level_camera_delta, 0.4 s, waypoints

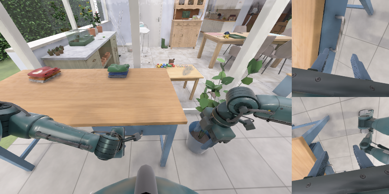R 218 395 229, -17 98 5, 3 6 -100, 62. L -111 498 280, 4 82 57, 3 57 -82, 54. Base. Head 0 39. Camera 1306, 0 63 78, 100 0 0

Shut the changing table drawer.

R500500500500500500513 L472465475480503496516 E500500
